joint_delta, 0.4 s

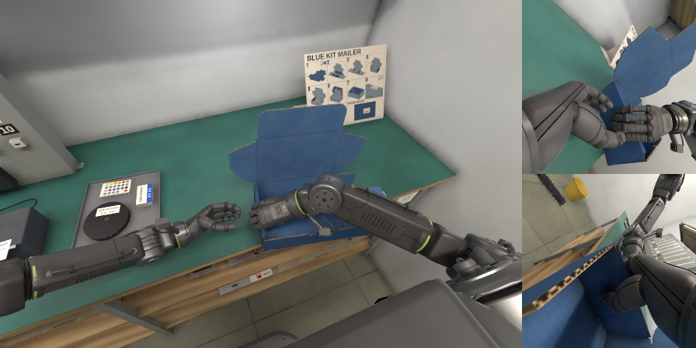R joints 6 50 -30 121 72 -49 -66, 404 -133 841, 41 16 -90, -4 99 15, 2, tips 14 38 101, 17 54 104, 3 53 104, -11 52 102, -23 53 91. L joints 64 32 -113 90 43 28 117, 421 -62 876, -45 -89 0, -87 44 23, 43, tips 13 -14 105, 18 -69 106, 3 -71 105, -11 -71 102, -23 -72 92. Torso joints 733. Base. Head -20 50. Camera 125 -26 1399, 60 -22 -77, -34 -94 0

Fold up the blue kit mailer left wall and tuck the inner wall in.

R496501500494511508480498t504531476i500480492m500492497r501497499l500500500 L183614742711579333171502t500504500i500500500m500503500r500503500l500501500 B500500500
